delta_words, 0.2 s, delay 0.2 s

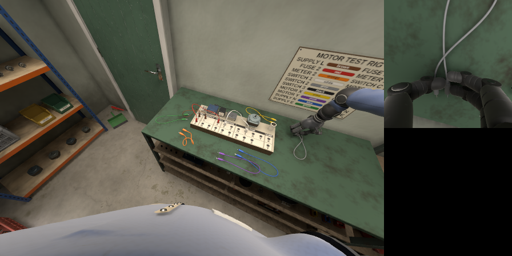R 736 740 523, 1 99 12, -99 0 12, 3, tips 0 -15 158, 15 7 160, -15 14 160. Base. Camera 754, -1 79 62, 100 1 0

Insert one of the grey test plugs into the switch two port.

R right 1 up 84 near 5 tipaway 3 cw 3 close 3t500503499i500497499m500498499 B500500500
